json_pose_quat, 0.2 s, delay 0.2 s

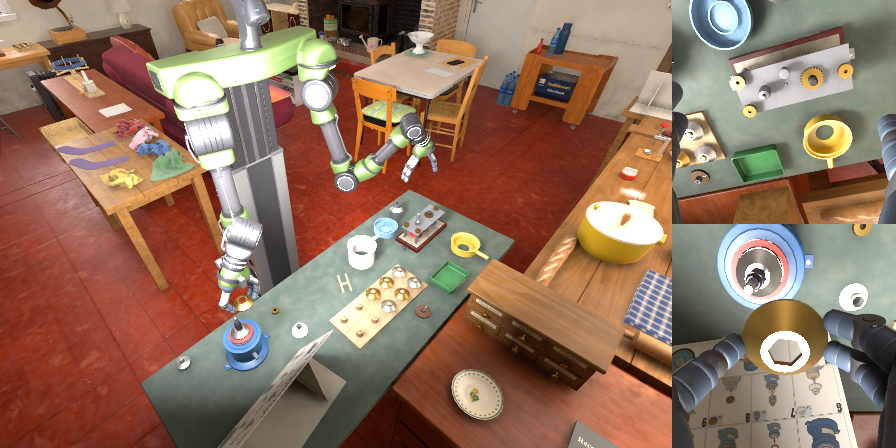R 380 -390 1032, 0 1 -100, -11 99 1, 51, tips 0 -34 145, 12 34 146, -12 34 146. L 385 480 1067, 0 0 -100, 34 94 0, 126, tips 0 75 145, 12 -74 147, -12 -74 147. Base. Camera 1036 -610 1875, -55 51 -66, 70 71 -3
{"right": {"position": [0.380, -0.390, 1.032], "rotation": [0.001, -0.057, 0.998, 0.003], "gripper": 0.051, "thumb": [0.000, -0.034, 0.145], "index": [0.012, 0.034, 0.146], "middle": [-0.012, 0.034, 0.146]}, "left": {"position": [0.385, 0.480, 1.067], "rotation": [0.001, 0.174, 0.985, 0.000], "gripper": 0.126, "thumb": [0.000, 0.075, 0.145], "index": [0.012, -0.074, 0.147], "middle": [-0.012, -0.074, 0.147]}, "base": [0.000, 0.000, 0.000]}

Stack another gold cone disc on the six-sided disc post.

{"right": {"position": [0.360, -0.422, 0.955], "rotation": [0.002, 0.049, 0.999, -0.002], "gripper": 0.036, "thumb": [0.000, -0.030, 0.145], "index": [0.012, 0.030, 0.146], "middle": [-0.012, 0.030, 0.146]}, "left": {"rotation": [0.001, 0.174, 0.985, 0.001]}}
